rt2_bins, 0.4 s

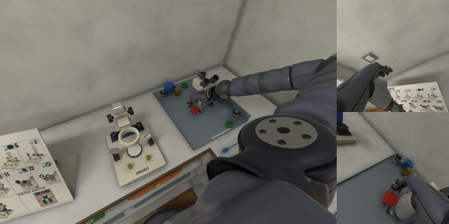R 412 -488 45, 0 1 -100, 100 7 0, 28, tips 15 26 124, 24 69 125, 6 69 125, -9 40 58, -21 39 53. L 550 200 443, 0 0 -100, -100 0 0, 96, tips 15 12 123, 21 -106 124, 4 -106 125, -13 -107 122, -28 -104 102. Base. Head -40 50. Camera 109 -50 644, 49 -41 -77, -64 -76 0

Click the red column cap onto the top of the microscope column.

0 128 128 136 128 128 128 219 128 128 128 128 128 128 128 128 128 128 129 127 128 129 127 128 128 128 128 128 128 0 128 128 128 128 128 128 128 128 128 128 128 128 128 128 128 128 128 128 128 128
